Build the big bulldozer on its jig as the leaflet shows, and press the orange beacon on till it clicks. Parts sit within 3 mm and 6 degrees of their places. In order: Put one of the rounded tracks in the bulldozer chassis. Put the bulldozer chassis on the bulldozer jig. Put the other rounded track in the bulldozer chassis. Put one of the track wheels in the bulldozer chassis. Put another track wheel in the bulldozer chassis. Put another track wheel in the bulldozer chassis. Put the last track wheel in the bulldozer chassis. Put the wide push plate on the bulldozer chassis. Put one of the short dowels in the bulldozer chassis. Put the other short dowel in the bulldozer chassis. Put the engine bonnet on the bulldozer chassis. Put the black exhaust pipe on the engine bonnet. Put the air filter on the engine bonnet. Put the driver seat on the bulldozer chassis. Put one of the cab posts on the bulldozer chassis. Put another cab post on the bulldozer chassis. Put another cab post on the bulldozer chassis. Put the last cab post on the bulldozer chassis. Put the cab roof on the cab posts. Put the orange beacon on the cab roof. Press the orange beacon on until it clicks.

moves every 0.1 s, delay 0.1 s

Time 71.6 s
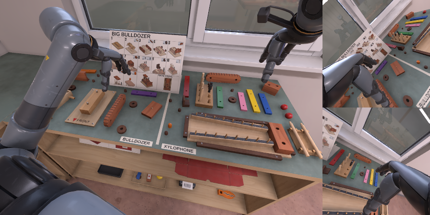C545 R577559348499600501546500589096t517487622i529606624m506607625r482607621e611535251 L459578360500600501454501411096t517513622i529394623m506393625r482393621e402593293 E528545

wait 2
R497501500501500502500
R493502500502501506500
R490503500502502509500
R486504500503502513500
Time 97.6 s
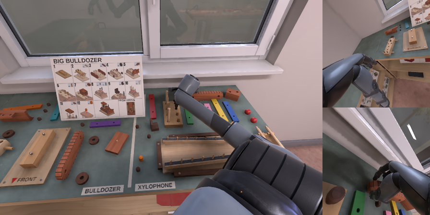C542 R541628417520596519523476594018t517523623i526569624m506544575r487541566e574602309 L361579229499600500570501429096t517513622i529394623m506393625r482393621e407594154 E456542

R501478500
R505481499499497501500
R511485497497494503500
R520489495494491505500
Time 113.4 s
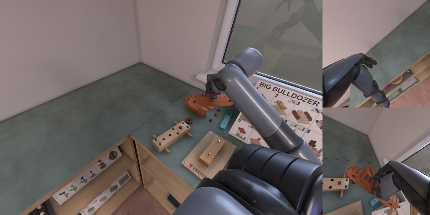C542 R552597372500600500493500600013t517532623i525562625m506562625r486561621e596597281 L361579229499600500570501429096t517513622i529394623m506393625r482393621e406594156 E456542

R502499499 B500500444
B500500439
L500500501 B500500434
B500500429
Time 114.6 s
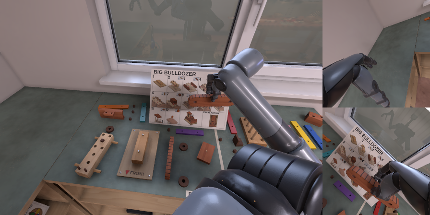C542 R552597371500600500494500600013t517532623i525562625m506562625r486561621e597597280 L361579229499600500570501429096t517513622i529394623m506393625r482393621e405594157 E456542

B500500423
B500500426
B500500430
B500500435
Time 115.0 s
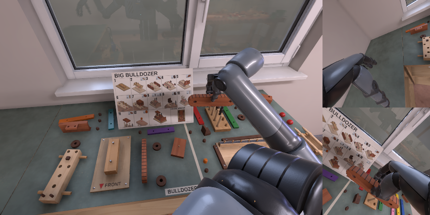C542 R552597372500600500494500600013t517532623i525562625m506562625r486561621e596597280 L361579229499600500570501429096t517513622i529394623m506393625r482393621e405594157 E456542

L500500499 B500500440
B500500446
R499499499 B500500453
L500500499 B500500460
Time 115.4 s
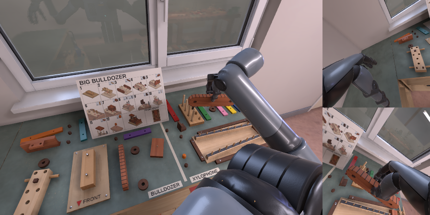C542 R552597371500600500494500600013t517532623i525562625m506562625r486561621e596597281 L361579229499600500570501429096t517513622i529394623m506393625r482393621e405594156 E456542

R499499500 B500500467
B500500475
R499500500500499500500 L500500499 B500500483
R498500500 L500500498 B500500491
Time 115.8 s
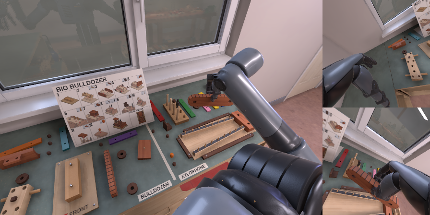C542 R552597372500600500494500600013t517532623i525562625m506562625r486561621e595597282 L361579229499600500570501429096t517513622i529394623m506393625r482393621e406594154 E456542

hold
hold
B500500500 E501500
E514500
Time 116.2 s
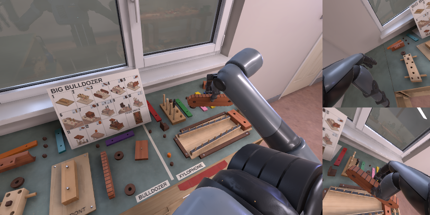C542 R551597372500600500493500600013t517532623i525562625m506562625r486561621e595597283 L361579229499600500570501429096t517513622i529394623m506393625r482393621e407594154 E456542

E539500
E572500
E603500
E628500
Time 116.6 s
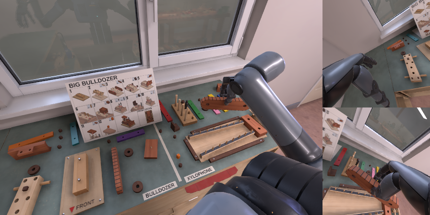C542 R578597359500600500513500599013t517532623i525562625m506562625r486561621e604597263 L364579255499600500555501416096t517513622i529394623m506393625r482393621e394594173 E467542

E643500
E646500
E636500
E616500
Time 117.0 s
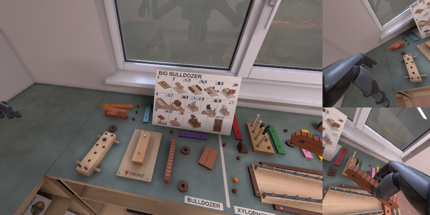C542 R640597289500600500567500574013t517532623i525562625m506562625r486561621e606597197 L405579328499600501497501400096t517513622i529394623m506393625r482393621e383594243 E502542

E587500
E552500
hold
hold
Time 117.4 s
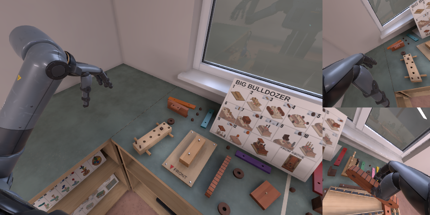C542 R653597235500600500589500545013t517532623i525562625m506562625r486561621e588597161 L448579355500600501461501408096t517513622i529394623m506393625r482393621e397594284 E523542

hold
hold
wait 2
R500499500
R500495500e500496500 L500495500e500495500
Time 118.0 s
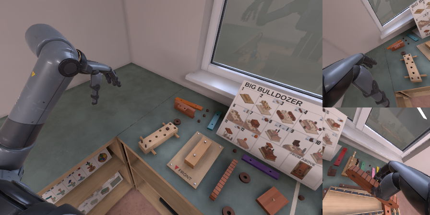C542 R654597232500600500590500543013t517532623i525562625m506562625r486561621e587597159 L450579356500600501460501408096t517513622i529394623m506393625r482393621e398594285 E524542

R500488500e500488500 L500488500e500488500
R500480500e500481500 L499481500e500481501
R499475500e502478501 L499475500e500477502
R499474500e502478501 L500474500e500476503
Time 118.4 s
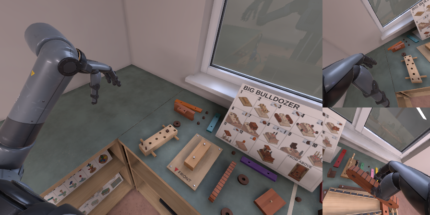C542 R653596232500600500590500543013t517532623i525562625m506562625r486561621e588597159 L450578356500600501460501408096t517513622i529394623m506393625r482393621e398594286 E524542

R500476500e501478500 L500477500e500478501
R500478500e501478500 L500479500e500479500
R500479500e500479500 L500480500e500480500
R500480500e500480500 L500480500e500480499
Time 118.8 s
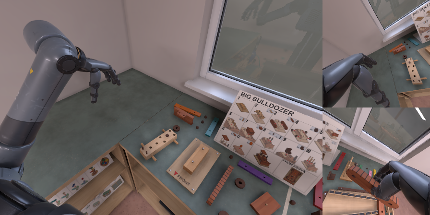C542 R653595232500600500590500543013t517532623i525562625m506562625r486561621e588597159 L450577356500600501460501408096t517513622i529394623m506393625r482393621e398593287 E524542

R500484500e497481499 L500484500e500482497
R500491500e496487499 L500492500e500489496
hold
hold
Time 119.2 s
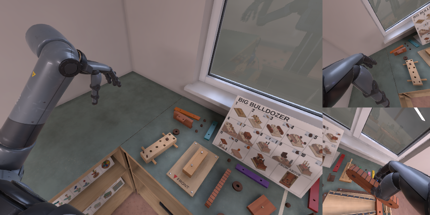C542 R654597232500600500590500543013t517532623i525562625m506562625r486561621e587597159 L450579356500600501460501408096t517513622i529394623m506393625r482393621e398594285 E524542

hold
hold
L501503500500502500500t500499500i500501500m500501500r500501500e497498497
L503507500500505500500t500494502i499506501m500507500r501507500e494497494
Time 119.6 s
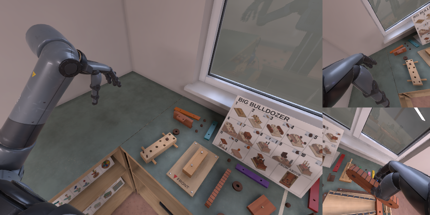C542 R654597232500600500590500543013t517532623i525562625m506562625r486561621e587597159 L450580356500600501459501409096t517512622i529394624m506393625r482393621e397594285 E524542

L506513500500509500500t500489502i499511501m500512500r501512500e493497492
L509518501500513500500i499508501m500511500r501511500e496501492
L512522502500516499500t500494500i499506500m500505500r500505500e500505494
L514525502500518499500t500497499m500502500r500502500e503508495
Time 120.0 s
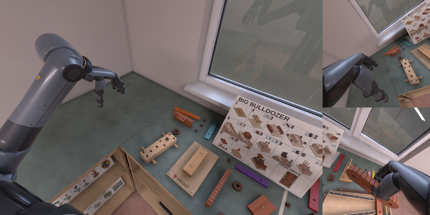C542 R654597232500600500590500543013t517532623i525562625m506562625r486561621e587597159 L454587357500600501442500418080t517502624i528405625m506405625r483405621e396594282 E524542

L514527502500519500500t500495501i500505501m500502500
L514527502500519500500t500499500i500501500m500501500
L514527502500518499500i500499500
L514526502500518499500
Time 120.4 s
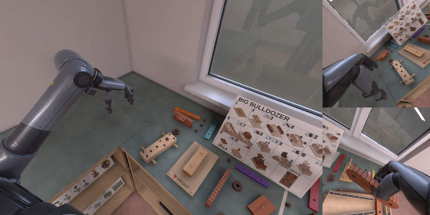C542 R654597232500600500590500543013t517532623i525562625m506562625r486561621e587597159 L461599358500600500421500438076t517499624i528407625m506406625r483405621e398597281 E524542

L513526503500518500500i500499500
L513526503500519500500
L514526502500519499500
L514526502500518499500
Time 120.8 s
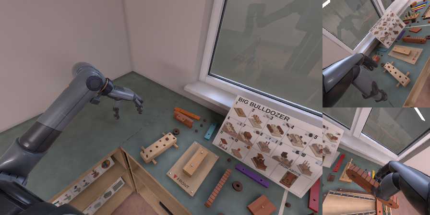C542 R654597232500600500590500543013t517532623i525562625m506562625r486561621e587597159 L467611359500600500407500464077t517500624i528406625m506406625r483405621e400598284 E524542

L514526502500518500500
L514526502501518500500
L513527502501518500500
L513526502500519500500
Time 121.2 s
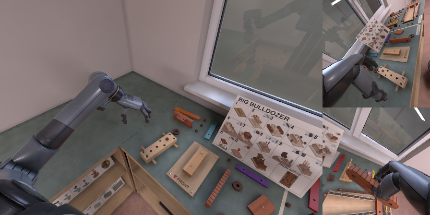C542 R654597232500600500590500543013t517532623i525562625m506562625r486561621e587597159 L473623360500600501400500491077t517500624i528406625m506406625r483405621e404600288 E524542

L514526503500519500500
L514526503500518499500
Rt502528489r500493497 L514526502500518500500
L514526502500519500500
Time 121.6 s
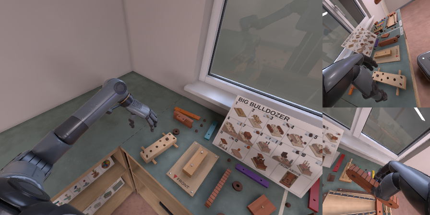C542 R654597232500600500590500543013t516532623i525562625m506562625r486561621e587597159 L480634361500600500402500521077t517500624i528406625m506406625r483405621e411600295 E524542

L514526502500519500500
L513526502500518500500
L513526502500518500500
L514526502501518500500
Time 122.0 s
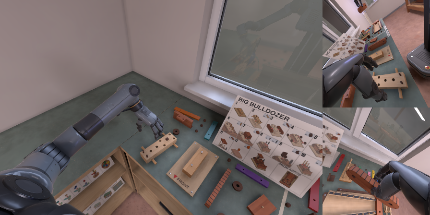C542 R654597232500600500590500543013t516532623i525561624m506561624r486560621e587597159 L486646362500600499412500548077t517500624i528406625m506406625r483405621e420601302 E524542

L514526502501518500500
L514525502500518500500
Rr500495498 L512522502500517500500
L510519502501514500500
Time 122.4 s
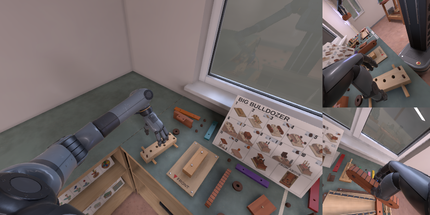C542 R654597232500600500590500543013t516532623i525561624m506561624r486560621e587597159 L492657363500600499429501570077t517500624i528406625m506406625r483405621e432601308 E524542

L507514501501510500500
L504508501500506500500
L502504500
L500501500
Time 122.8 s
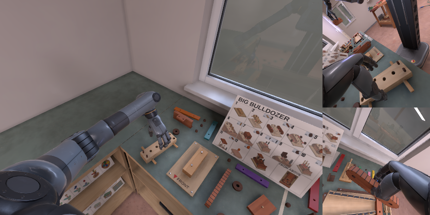C542 R654597232500600500590500543013t516532623i525561624m506561625r486561621e587597159 L495662363500600500437500577077t517500624i528406625m506406625r483405621e437600311 E524542

hold
hold
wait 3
L502504499
L504510499500501500500
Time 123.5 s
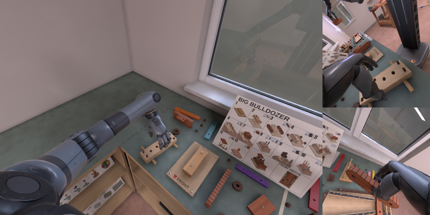C542 R654597232500600500590500543013t516532623i525561624m506561625r486561621e587597159 L494662363500600500436500577077t517500624i528406625m506406625r483405621e437600311 E524542

L504517499
L503521499
L502521499
L500518499501500500500t500498500i500502500m500502500r500503500
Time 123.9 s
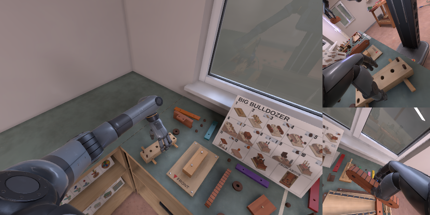C542 R654597232500600500590500543013t516532623i525561624m506561625r486561621e587597159 L496670363500600499437501578077t517500624i528406625m506406625r483405621e442602311 E524542

L499514499t500496500i500501500m500501500
L500509500t500488501i500506501m500504500
L500504501t500498500i500501500m500501500
Lt500502500m500501500
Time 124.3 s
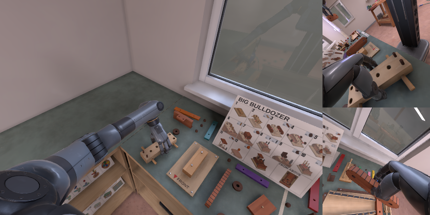C542 R654597232500600500590500543013t516532623i525561624m506561625r486561621e587597159 L496675363500600500437500578068t517494624i528410625m506408625r483408621e444602311 E524542

hold
Lt500500499i500500499m500503500r500503500
Lt500497500i500504500m500505500r500505500
Lm500505500
